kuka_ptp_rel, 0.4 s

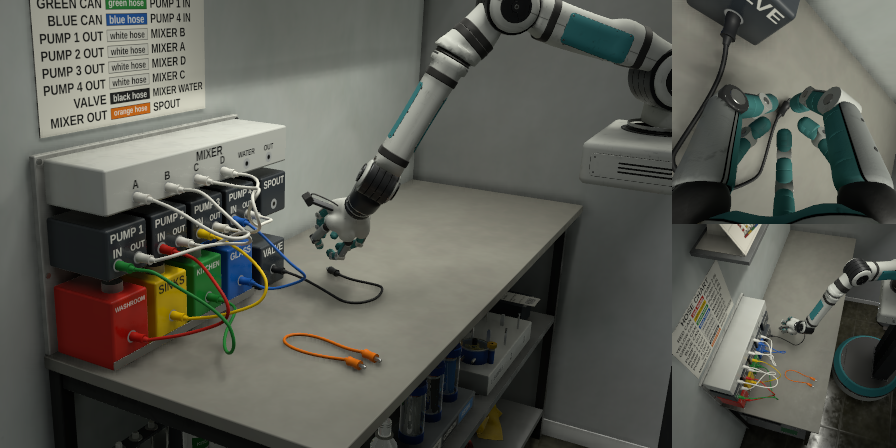R joints -35 63 88 97 -41 44, 674 230 104, 61 -37 -70, -47 -88 6, 31, tips 0 -24 146, 22 -7 146, 14 19 146, -13 19 146, -22 -7 146. Torso joints 878. Base. Camera -110 1666 641, 45 -84 -29, -88 -48 3

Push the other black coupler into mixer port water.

PTP_REL {A1 9.65, A2 0.30, A3 -5.20, A4 32.28, A5 4.98, A6 -27.55}
GRIP(33.0)
